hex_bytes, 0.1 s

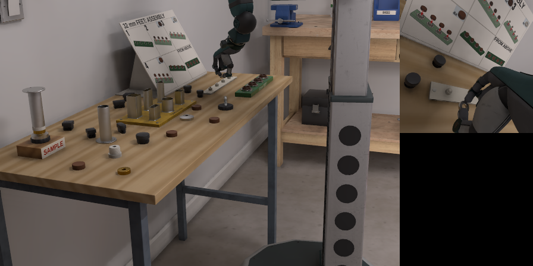R 68 448 1963, 0 100 1, -54 -1 84, 6, tips 18 32 107, 18 61 108, 6 44 63. Base. Camera 504, -1 32 95, 100 4 0

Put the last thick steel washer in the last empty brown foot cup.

7727338088137F287EFFF800800800800800800800800800800800800
